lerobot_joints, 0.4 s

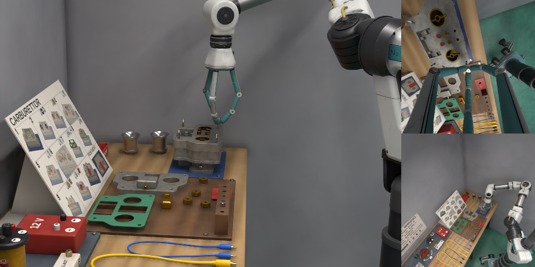R joints 56 132 -74 117 -74 71 65, 175 -566 161, 0 1 -100, -17 99 1, 6, tips 0 -9 199, 9 5 199, -9 5 199. Torso joints 392. Base. Camera 1109 966 644, -48 -83 -28, -87 49 2
{"j1.pos": 56.4, "j2.pos": 132.1, "j3.pos": -73.9, "j4.pos": 116.7, "j5.pos": -73.9, "j6.pos": 70.5, "j7.pos": 65.3, "grip.pos": 4, "thumb_x.pos": 0.0, "thumb_y.pos": -8.6, "thumb_z.pos": 198.9, "index_x.pos": 8.9, "index_y.pos": 4.9, "index_z.pos": 198.7, "middle_x.pos": -8.7, "middle_y.pos": 5.0, "middle_z.pos": 198.9, "t1.pos": 391.6, "forward.pos": 0.0, "left.pos": 0.0, "turn_left.pos": 0.0}

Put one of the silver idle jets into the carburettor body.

{"j1.pos": 59.2, "j2.pos": 133.4, "j3.pos": -82.0, "j4.pos": 106.1, "j5.pos": -73.2, "j6.pos": 69.0, "j7.pos": 52.0, "grip.pos": 0, "thumb_x.pos": 0.0, "thumb_y.pos": 3.5, "thumb_z.pos": 194.7, "index_x.pos": -7.0, "index_y.pos": -4.1, "index_z.pos": 191.8, "middle_x.pos": 7.2, "middle_y.pos": -4.8, "middle_z.pos": 192.0, "t1.pos": 391.7, "forward.pos": 0.0, "left.pos": -0.1, "turn_left.pos": 0.0}
